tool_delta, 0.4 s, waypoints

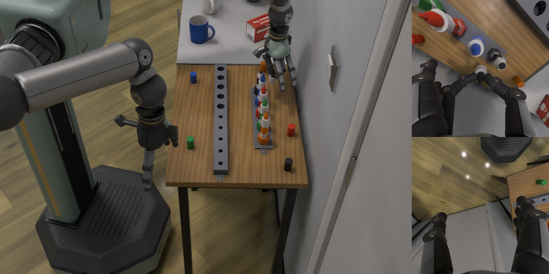R -126 895 765, 0 100 0, 25 0 97, 126, tips 0 -75 145, 23 74 147, 0 74 147, -23 74 147. L 224 1037 1285, 0 100 0, -51 0 86, 10, tips 0 15 144, 23 -83 143, 0 -13 146, -23 -84 142. Base. Camera 1156, -1 73 69, 100 1 0

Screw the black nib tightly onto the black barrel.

R500500500500500500500 L518533465499500435490t500490495i500505503m500516492r500507503 B500500500
